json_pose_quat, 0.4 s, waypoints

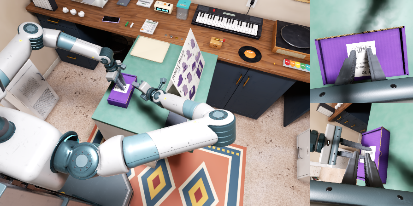R 570 -181 181, 45 73 -51, 4 -59 -81, 14. L 605 -78 74, 1 -24 -97, -100 -7 0, 26. Base. Camera -16 -484 1101, 48 15 -86, 32 -95 1
{"right": {"position": [0.570, -0.181, 0.181], "rotation": [0.447, -0.863, 0.087, -0.218], "gripper": 0.014}, "left": {"position": [0.605, -0.078, 0.074], "rotation": [0.084, 0.725, -0.678, 0.088], "gripper": 0.026}, "base": [0.000, 0.000, 0.000]}

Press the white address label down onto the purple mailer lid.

{"right": {"position": [0.571, -0.182, 0.180], "rotation": [0.447, -0.864, 0.087, -0.217]}, "left": {"position": [0.608, -0.106, 0.087], "rotation": [0.088, 0.723, -0.679, 0.091]}, "base": [0.000, -0.001, 0.000]}
